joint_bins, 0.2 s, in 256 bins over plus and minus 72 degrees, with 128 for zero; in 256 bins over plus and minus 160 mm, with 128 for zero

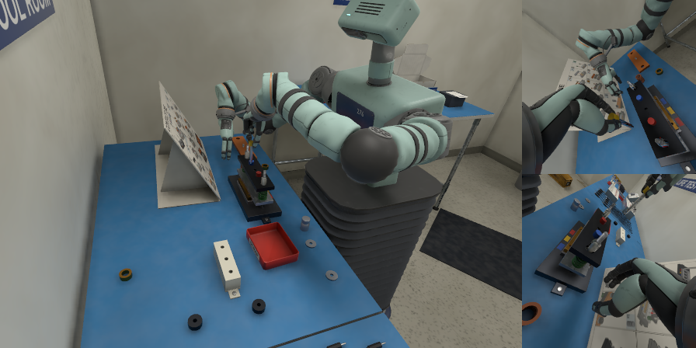R joints 34 37 -3 117 113 -121 14, 447 -195 99, 1 0 -100, 32 95 0, 38, tips 13 14 104, 18 65 106, 3 64 106. L joints 100 52 -68 115 112 -67 30, 425 -16 228, 0 1 -100, -26 97 1, 3, tips 12 -28 105, 13 -51 105, 5 -37 53. Torso joints 203. Base. Camera 697 722 619, -32 -78 -53, -94 34 7

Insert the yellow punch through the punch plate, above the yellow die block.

128 128 128 128 128 128 128 121 128 128 128 128 128 128 128 128 128 133 120 125 130 121 129 140 0 128 128 128 128 128 128 128 128 128 128 128 128 128
